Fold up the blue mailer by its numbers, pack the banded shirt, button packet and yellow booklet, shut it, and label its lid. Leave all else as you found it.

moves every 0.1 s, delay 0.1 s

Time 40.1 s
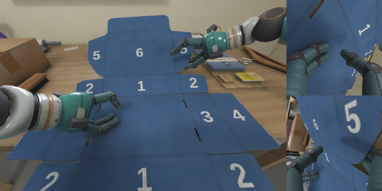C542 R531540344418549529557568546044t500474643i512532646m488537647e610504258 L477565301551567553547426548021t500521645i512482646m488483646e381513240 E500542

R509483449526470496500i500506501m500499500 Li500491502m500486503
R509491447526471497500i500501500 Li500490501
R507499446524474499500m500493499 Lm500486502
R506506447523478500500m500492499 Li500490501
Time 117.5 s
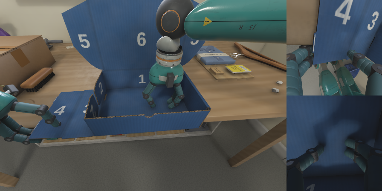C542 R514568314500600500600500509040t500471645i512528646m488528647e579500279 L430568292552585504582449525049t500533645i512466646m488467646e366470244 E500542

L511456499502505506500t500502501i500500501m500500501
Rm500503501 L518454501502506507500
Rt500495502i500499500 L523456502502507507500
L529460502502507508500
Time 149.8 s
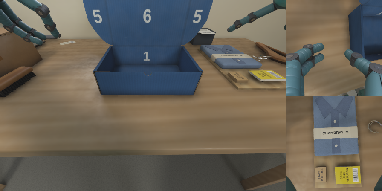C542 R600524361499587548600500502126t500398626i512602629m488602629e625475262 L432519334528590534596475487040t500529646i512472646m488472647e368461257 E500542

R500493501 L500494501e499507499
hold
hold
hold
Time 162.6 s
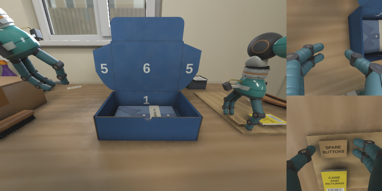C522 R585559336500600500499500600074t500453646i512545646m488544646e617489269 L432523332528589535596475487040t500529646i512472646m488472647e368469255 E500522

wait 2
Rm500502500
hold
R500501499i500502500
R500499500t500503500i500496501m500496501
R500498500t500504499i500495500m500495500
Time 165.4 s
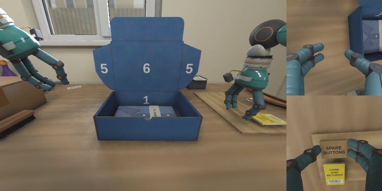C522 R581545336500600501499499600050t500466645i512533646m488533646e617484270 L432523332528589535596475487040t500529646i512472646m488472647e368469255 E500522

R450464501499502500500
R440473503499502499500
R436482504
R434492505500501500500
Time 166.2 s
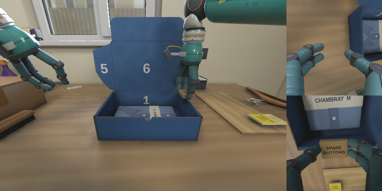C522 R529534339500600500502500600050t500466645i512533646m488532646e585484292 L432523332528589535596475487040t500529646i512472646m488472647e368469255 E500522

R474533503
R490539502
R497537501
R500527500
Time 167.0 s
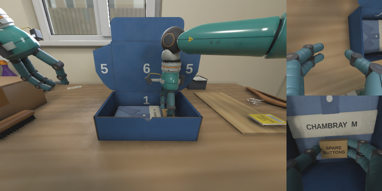C522 R521554340500600500502500600052t500464646i512533646m488533647e578493291 L432523332528589535596475487040t500529646i512472646m488472647e368469255 E500522

Rt500497500i500503500m500503500
Rt500496500i500504500m500504500
Rt500492500i500508500m500509500
hold
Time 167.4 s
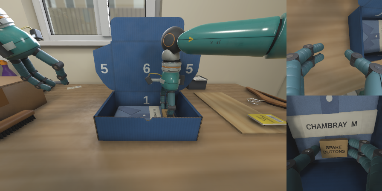C522 R521553340500600500502500600061t500460646i512538646m488538647e578493291 L432523332528589535596475487040t500529646i512472646m488472647e368469255 E500522

Rt500496500i500505500
Rm500502500
hold
Ri500501500
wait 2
R500492500
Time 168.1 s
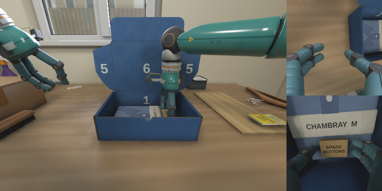C522 R521553340500600500502500600070t500456646i512543646m488543647e578493291 L432523332528589535596475487040t500529646i512472646m488472647e368469255 E500522

R502482500t500496500i500504500m500504500
R511466499500501500500t500487500i500513500m500513500
R522457497500504500500t500482500i500519500m500519500
R538464496500513500500t500484500e531487492
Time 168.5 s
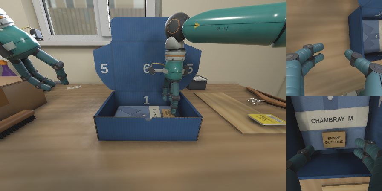C522 R526540340500600500505500600093t500444646i512555647m488555647e583486291 L432523332528589535596475487040t500529646i512472646m488472647e368469254 E500522

R551479496499524500500e538495486
R560490497499531500500
R562495497500533500500t500499500
R562497497500533500500
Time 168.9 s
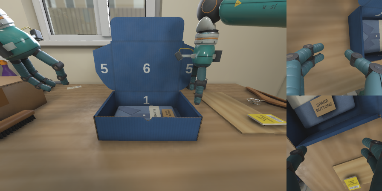C522 R551534338500600500546500589110t500436646i512562647m488563647e601484283 L432523332528589535596475487040t500529646i512472646m488472647e368469254 E500522

R561501496500533500500
R560504497500532500500
R560507497500531500500t500501500
R559509497499530500500
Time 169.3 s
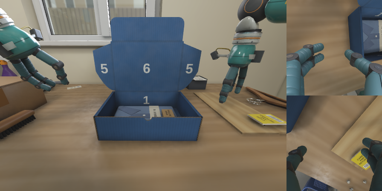C522 R578535337500600500582500557110t500435646i512562647m488563647e615483272 L432523332528589535596475487040t500529646i512472646m488472647e368469254 E500522

R558510497499530500500
R558510497500529499500
R555510497500528499500
R543508498500522500500
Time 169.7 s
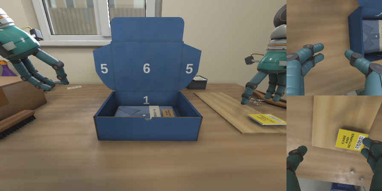C522 R603540335500600499599500516109t500436646i512562647m488563647e623481264 L432523332528589535596475487040t500529646i512472646m488472647e368469255 E500522

R529506499501514500500
R514503499501507499500
hold
R500500500
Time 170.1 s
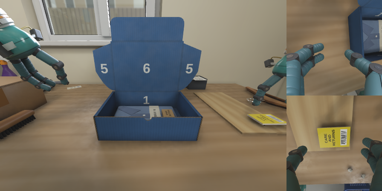C522 R611541335500600500600500502109t500436646i512562647m488563647e625481261 L432523332528589535596475487040t500529646i512472646m488472647e368469255 E500522

hold
R500502500
R500511501
R500522501
R500530501
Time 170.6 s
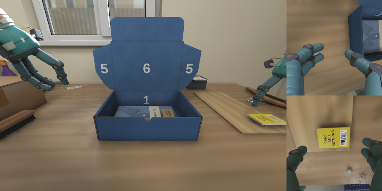C522 R611544335500600500600500502109t500436646i512562647m488563647e624483262 L432523332528589535596475487040t500529646i512472646m488472647e368469255 E500522

R500531501
R500523501500501500500
R499514500
R500507500500500500500
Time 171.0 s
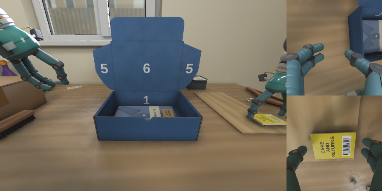C522 R611556335500600500600500502109t500436646i512562647m488563647e622488262 L432523332528589535596475487040t500529646i512472646m488472647e368469255 E500522

hold
hold
Rt500504500i500496500m500496500
Rt500505500i500495500m500495500
Ri500495500
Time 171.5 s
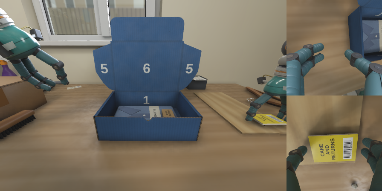C522 R611557335500600500600500502105t500438646i512561647m488561647e622488262 L432523332528589535596475487040t500529646i512472646m488472647e368469255 E500522

Ri500495500m500495500
Rt500502500i500495500m500495500
Ri500495500m500495500
Rt500503499i500495500m500495500
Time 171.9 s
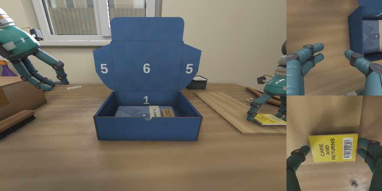C522 R611557335500600500600500502095t500442646i512554646m488554647e622488262 L432523332528589535596475487040t500529646i512472646m488472647e368469255 E500522

Rt500503499i500495500m500495500
Rt500504500i500495500m500495500
Rt500504500i500495500m500495500
Rt500499500i500499500m500499500
Rt500504500i500497500m500498500
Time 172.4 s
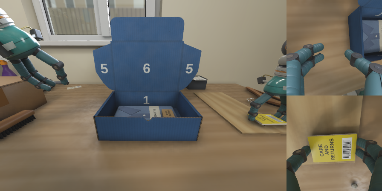C522 R611557335500600500600500502087t500445645i512549646m488549646e622488262 L432523332528589535596475487040t500529646i512472646m488472647e368469255 E500522

Rt500508501i500494501m500495501
Rt500512501i500492500m500492500
hold
Rt500512500i500490500m500490500
hold
Rm500491500
hold
R500499500
R500492500
R499482500
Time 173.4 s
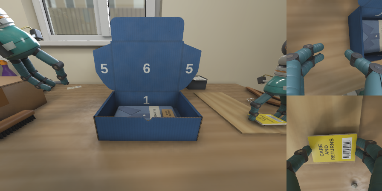C522 R611555335500600500600500502085t500446645i512548647m488549647e623487262 L432523332528589535596475487040t500529646i512472646m488472647e368469255 E500522

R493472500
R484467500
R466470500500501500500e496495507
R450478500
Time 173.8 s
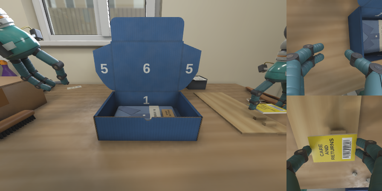C522 R603543335500600500600500501085t500446645i512548647m488549647e623483263 L432523332528589535596475487040t500529646i512472646m488472647e368469255 E500522

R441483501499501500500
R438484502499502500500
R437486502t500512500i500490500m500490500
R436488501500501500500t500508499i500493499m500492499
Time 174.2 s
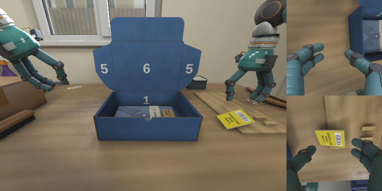C522 R576536336500600500600500499066t500457646i512540647m488540647e614485273 L432524332528589535596475487040t500529646i512472646m488472647e368469255 E500522

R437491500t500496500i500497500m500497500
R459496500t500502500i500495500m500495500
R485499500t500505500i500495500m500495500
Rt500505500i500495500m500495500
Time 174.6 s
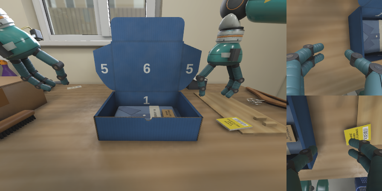C522 R559533336501600500600499498057t500460645i512534646m488534646e606486280 L432524332528589535596475487040t500529646i512472646m488472647e368469254 E500522

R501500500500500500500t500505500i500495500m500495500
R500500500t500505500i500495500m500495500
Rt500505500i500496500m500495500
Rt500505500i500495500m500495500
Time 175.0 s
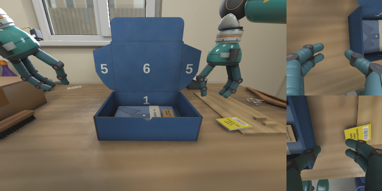C522 R558533336501600500600499498045t500466645i512528646m488528646e606486280 L432524332528589535596475487040t500529646i512472646m488472647e368469254 E500522

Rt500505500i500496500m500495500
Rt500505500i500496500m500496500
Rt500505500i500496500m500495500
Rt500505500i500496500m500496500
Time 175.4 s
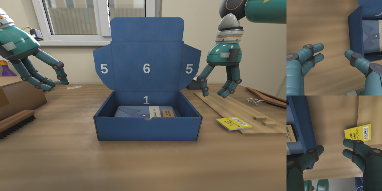C522 R558533336501600500600499498034t500472645i512524646m488523646e606486280 L432523332528589535596475487040t500529646i512472646m488472647e368469255 E500522

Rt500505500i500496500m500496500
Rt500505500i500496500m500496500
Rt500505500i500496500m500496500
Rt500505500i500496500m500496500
